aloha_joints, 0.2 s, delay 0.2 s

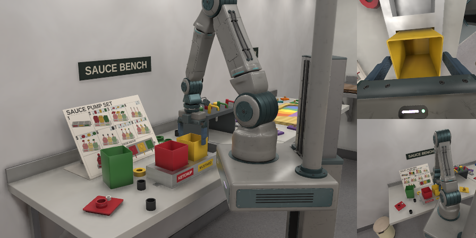R joints 49 21 -7 137 6 23 -110, 254 -278 129, 0 0 -100, -75 66 0, 110. Torso joints 569. Base. Camera 314 1077 564, 0 -97 -25, -100 1 -1
[0.860, 0.366, -0.114, 2.385, 0.112, 0.398, -1.913, 1.00, 0.569, 0.000, 0.000, 0.000]

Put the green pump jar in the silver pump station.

[0.688, 0.257, -0.131, 2.365, 0.074, 0.524, -1.667, 1.00, 0.569, 0.000, 0.000, 0.000]
